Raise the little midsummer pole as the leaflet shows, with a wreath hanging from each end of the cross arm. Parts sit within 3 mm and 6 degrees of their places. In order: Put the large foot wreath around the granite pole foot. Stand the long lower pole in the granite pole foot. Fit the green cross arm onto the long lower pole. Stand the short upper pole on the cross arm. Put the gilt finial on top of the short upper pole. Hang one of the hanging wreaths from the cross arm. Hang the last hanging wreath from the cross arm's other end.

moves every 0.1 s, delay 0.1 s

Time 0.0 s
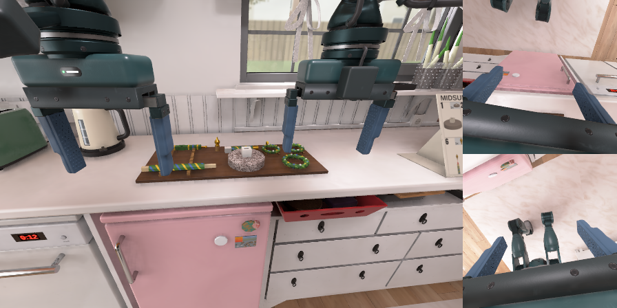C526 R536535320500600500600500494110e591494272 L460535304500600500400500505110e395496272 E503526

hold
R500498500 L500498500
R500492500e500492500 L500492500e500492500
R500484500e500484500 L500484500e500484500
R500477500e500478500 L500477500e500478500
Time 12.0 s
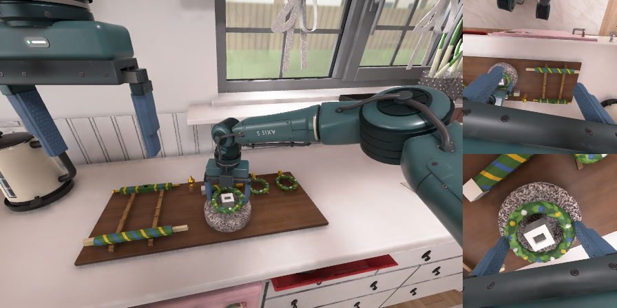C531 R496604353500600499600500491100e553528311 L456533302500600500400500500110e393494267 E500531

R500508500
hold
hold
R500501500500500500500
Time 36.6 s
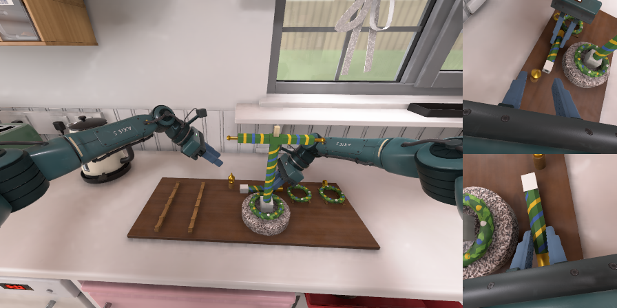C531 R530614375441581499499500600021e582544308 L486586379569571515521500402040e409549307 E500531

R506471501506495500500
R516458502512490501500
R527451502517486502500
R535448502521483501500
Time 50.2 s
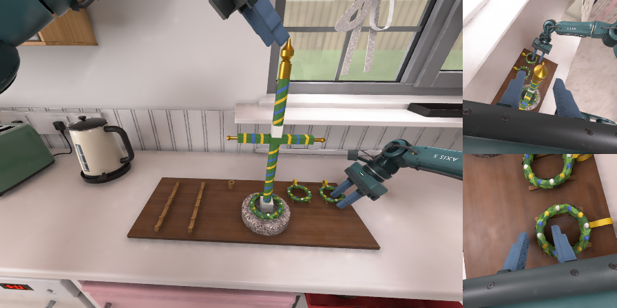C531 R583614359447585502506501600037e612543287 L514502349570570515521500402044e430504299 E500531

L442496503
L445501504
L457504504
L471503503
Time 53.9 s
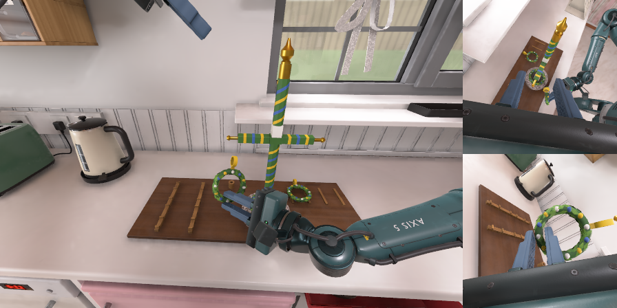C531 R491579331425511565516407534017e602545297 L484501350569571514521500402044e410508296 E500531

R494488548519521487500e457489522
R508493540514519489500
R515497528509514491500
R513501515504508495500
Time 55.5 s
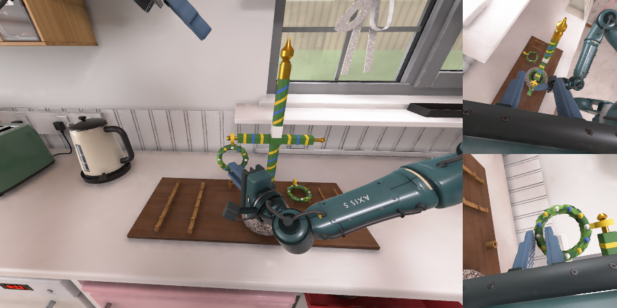C531 R497574352451501587500400501017e591540303 L484501350569570514521500402044e410508296 E500531

hold
R500500500
hold
R500500500500500500519
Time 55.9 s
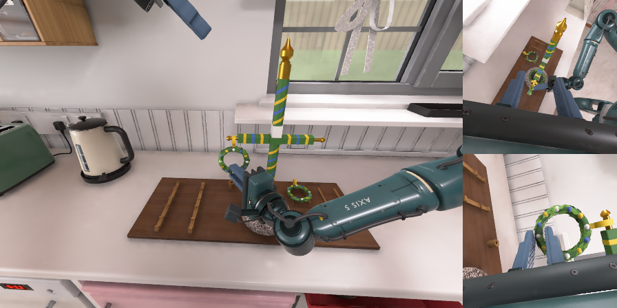C531 R498576352451501587500400501017e591541303 L484500350569570514520500402044e410508296 E500531

R500500500
hold
hold
R501500498
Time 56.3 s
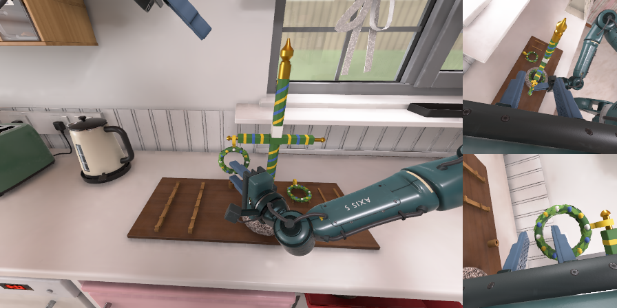C531 R498576352451501587500400501036e591541303 L484501350569570514520500402044e410508296 E500531

R506500490
R513500481
R523503477e520501487
R532507478e532509478
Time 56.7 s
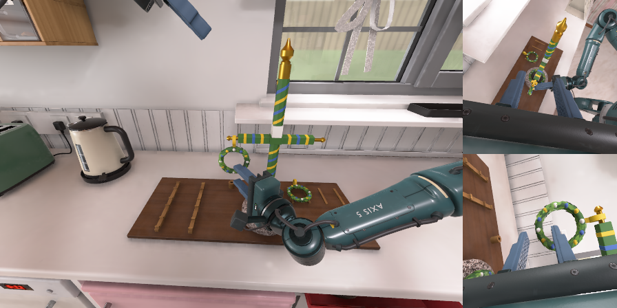C531 R502576346451501587500400502036e594541302 L484501350569570514520500402044e410508296 E500531

R544512485e549521462
R554517493e557530446 Le501500501
R559520500500500501500e554527436 Le499497498
R559522503499501500500
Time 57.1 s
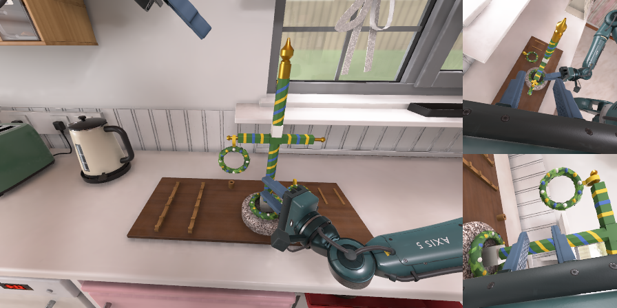C531 R521581341451502587500400502036e612548287 L484500350570570514520500402044e410508296 E500531

R555522506495506498500
R549521508490512496500
R542519510484517494500e507496483
R537518509479519491500e502491495
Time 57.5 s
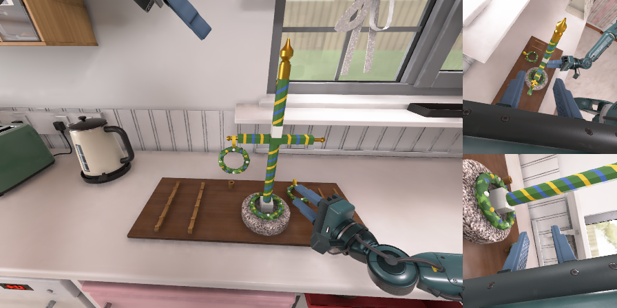C531 R543590343462512592497401512036e625552266 L484501350569570514520500402044e410507295 E500531

R532518507476518488500e499486503 Le500501500
R529518506474515486500e496482509 Le500502500
R527517505472512486500e494478513
R526516504471510487500e490475517
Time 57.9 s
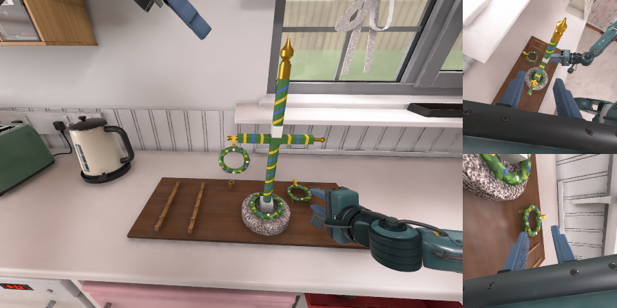C531 R556597347489547587488412546036e625547266 L484500350569570514521500402044e410507295 E500531

R524516504470508489500e489476518
R522515504469507492500e488484519
R520513505468507497500e487489520
R516512506467507502500e485490522
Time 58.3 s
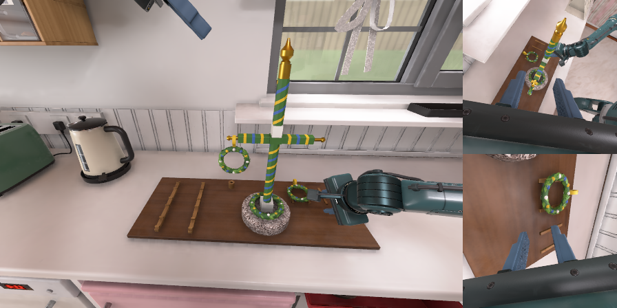C531 R566603349506580560485441579036e621538272 L484501350569570514520500402044e410508295 E500531

R510509509468507508500e483491523
R503506513471506514500
R494502515475504520500
R487499515480503525500
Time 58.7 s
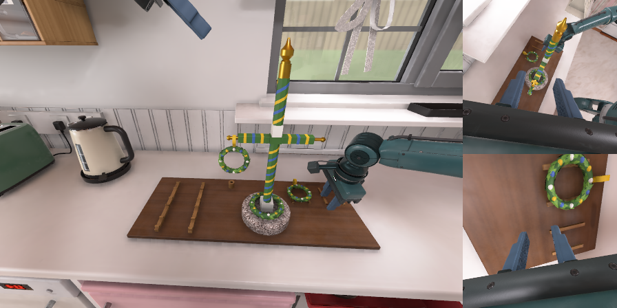C531 R570606354497598521498479598036e615535282 L484500350569570514521500402044e410507295 E500531

R482495514486502528500
R480494513491501529500
R482494510495501525500
R486494508498501520500
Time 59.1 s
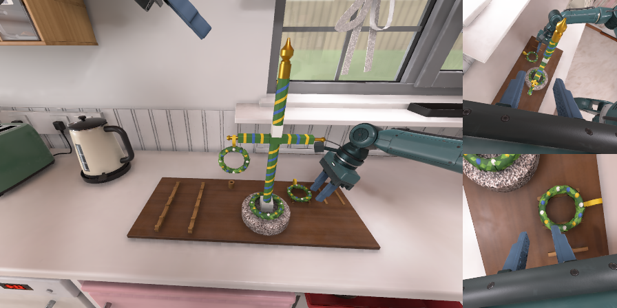C531 R563605360459591503505498600036e611541288 L484500350569571514521500402044e410507295 E500531

R492496504500501512500
hold
hold
R500500500
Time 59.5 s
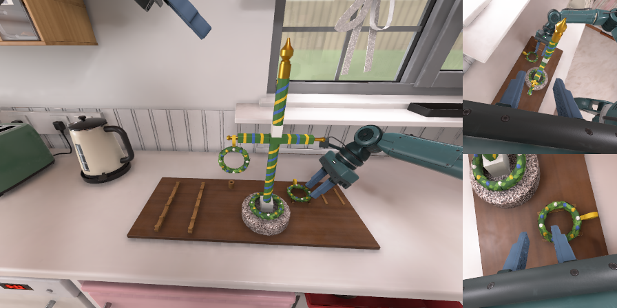C531 R560603361447585503506499600036e611546288 L484500350569570514520500402044e410507295 E500531

R500502501
R497509501e497501504
R494518502499500499500e494502506
R491520502
R490519501
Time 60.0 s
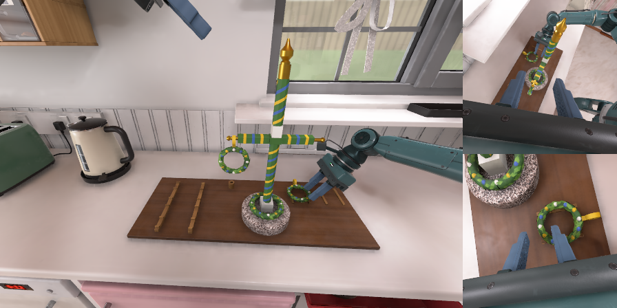C531 R559607362447585503506500600036e610546290 L484501350569570514520500402044e410507295 E500531

R491514500
R493511500
hold
R499502501
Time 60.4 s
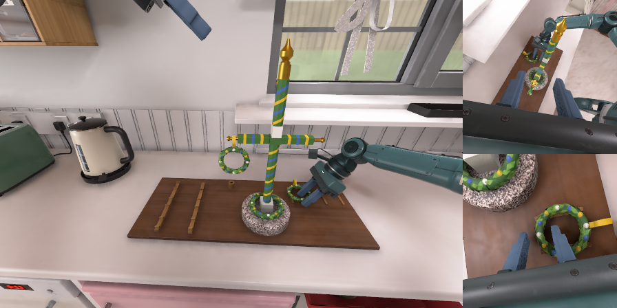C531 R556614362448585503506500600036e608549292 L484501350569571514520500402044e410508295 E500531

hold
hold
R500500499500500500464
hold
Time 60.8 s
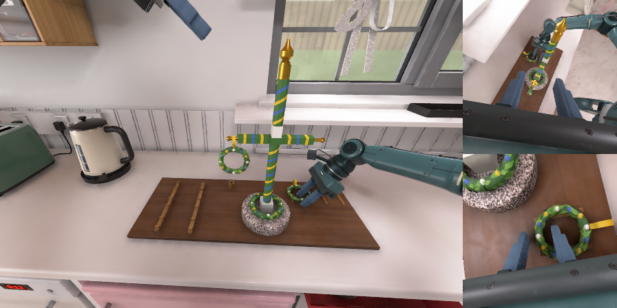C531 R555614362448585503506500600036e607549292 L484501350569570514520500402044e410508295 E500531

R500500500
hold
hold
hold
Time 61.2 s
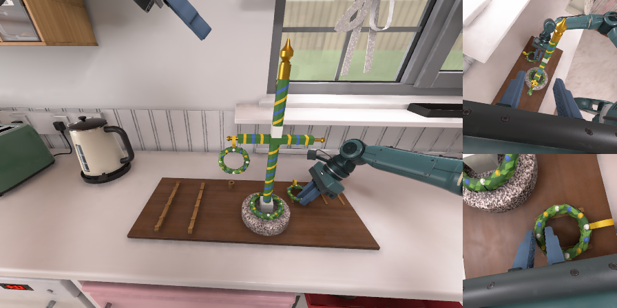C531 R555614362448585503506500600017e607549292 L484501350569570514520500402044e410508295 E500531

R500499500501500501500
R500490500505499502500
R500480500511497503500
R500474498520495505500
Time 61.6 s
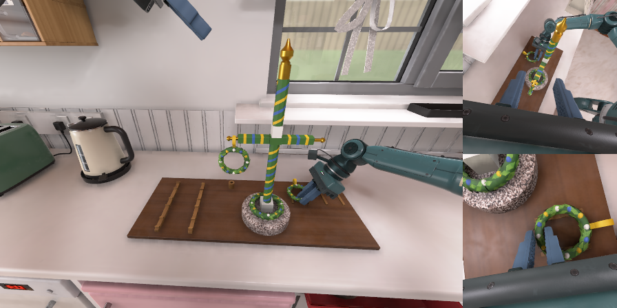C531 R555613362447584505505498600016e609549291 L484501350569570514520500402044e410508295 E500531

R500474497527494507500
R500475495531494508500e529502461
R500477494532495507500e524503462
R500478493532497506500
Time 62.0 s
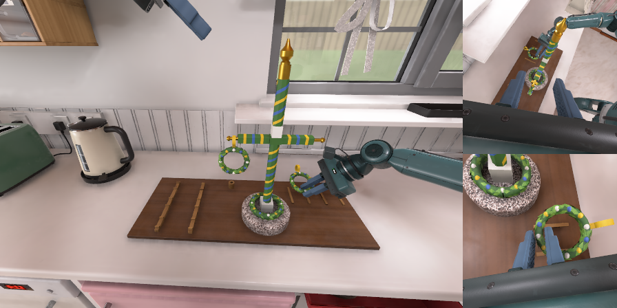C531 R555602361439574529499463593016e619549278 L484501350570570514520500402044e410508295 E500531

R501478492533499504500
R501477491533501503500
R501477491533503502500
R502476490532506501500
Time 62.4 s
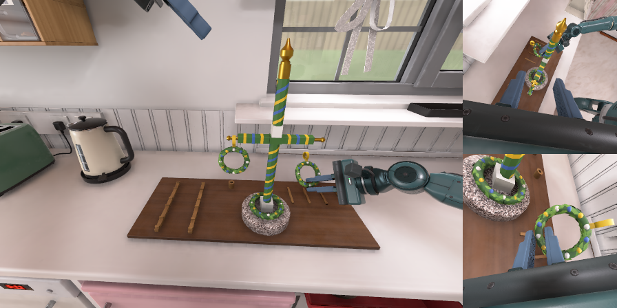C531 R555592357435550557500424566016e627551262 L484500350569570514520500402044e410507295 E500531

R502476489531507499500
R501477489526507499500
R501480490521508499500
R501481491518509498500
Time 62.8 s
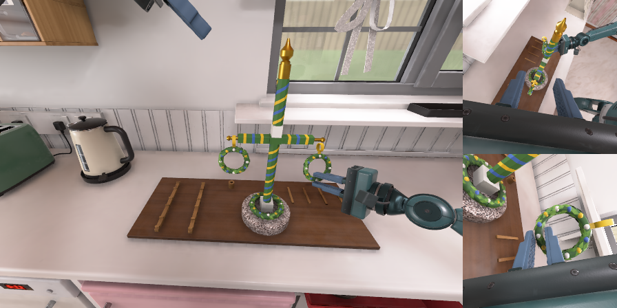C531 R556583353441521578503404528016e630552251 L484500350569570514520500402044e410507295 E500531

R498482492516508497500
R494482494515506497500
R493488497510504498500
R496495499
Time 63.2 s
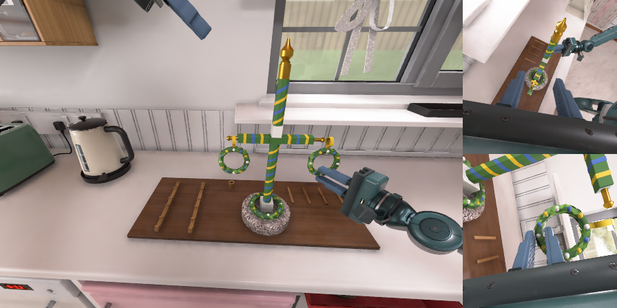C531 R556575349451503587501400504016e630551248 L484500350569570514520500402044e410507295 E500531

R499499500501500500500
hold
hold
R497500500499500499500
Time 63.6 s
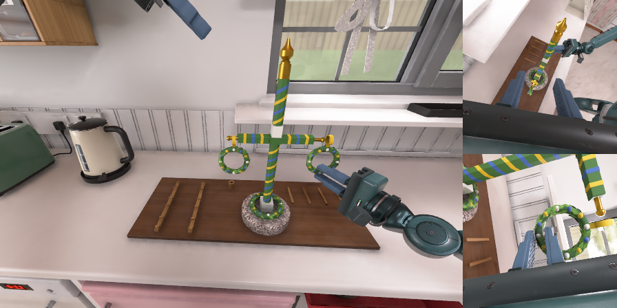C531 R555574349452500588500400500016e630551249 L484500350569570514520500402044e410507295 E500531

R493500499499501499500
R490499499499501499500
R489500500
R489500500e498497512
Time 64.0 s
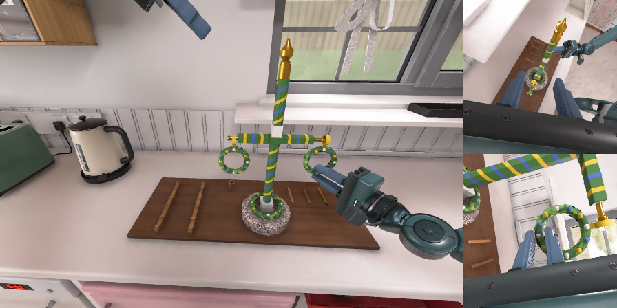C531 R552574349453502588499400501016e630551251 L484500350569570514520500402044e410507295 E500531

R489501500
R492502501
R496505500
R499504500
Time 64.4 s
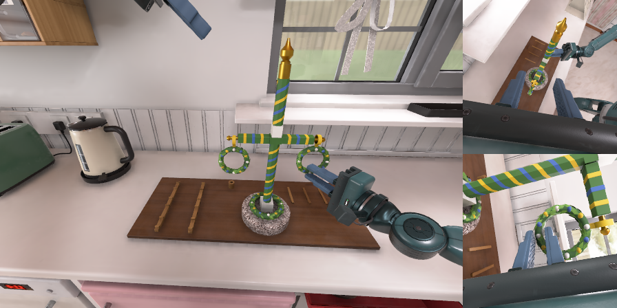C531 R548574349453502588499400501016e629551255 L484500350569570514521500402044e410507295 E500531

hold
hold
hold
R500500500500500500519
hold
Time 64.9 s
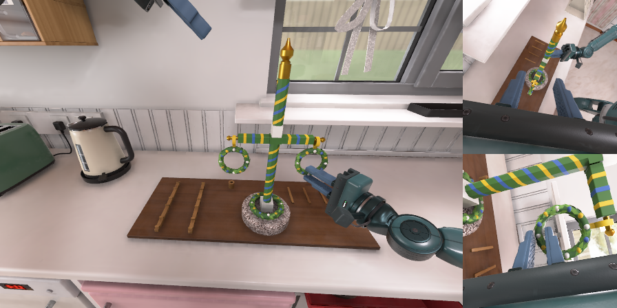C531 R548575349453502588499400501016e629551256 L484500350569570514520500402044e410507295 E500531

hold
hold
hold
hold
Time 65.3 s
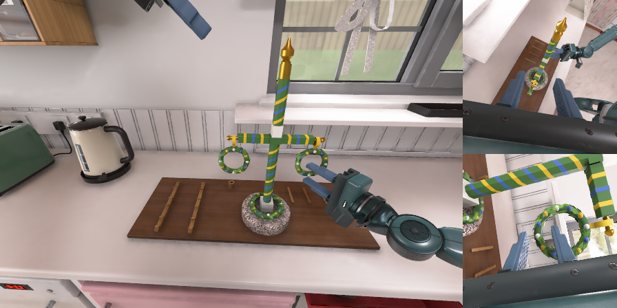C531 R548575349453502588499400501035e629551256 L484500350569570514520500402044e410507295 E500531

R503500495
R508499485
R515501477
R521506473
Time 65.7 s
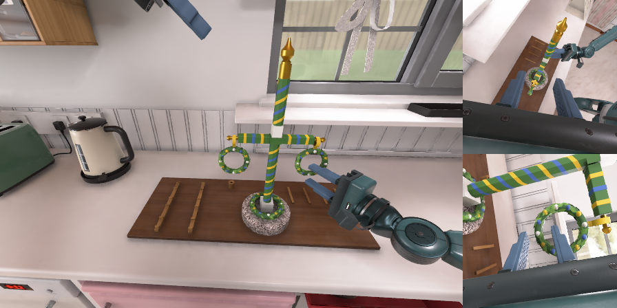C531 R549575346453502588499400501035e630551252 L484500350569570514520500402044e410507295 E500531

R530515482
R539525499
R545520508
R545500503
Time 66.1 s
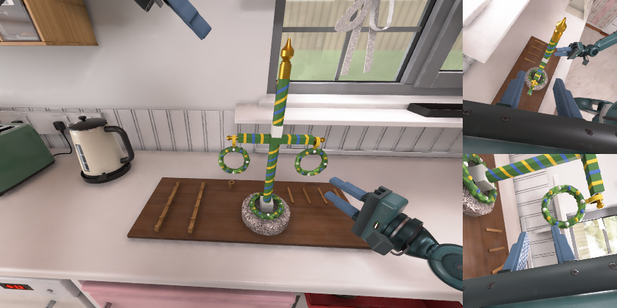C531 R561580340453502588499400501035e631551239 L484500350570570514520500402044e410507295 E500531

R536483494500501500500
R522478489
R508483491
R503492496
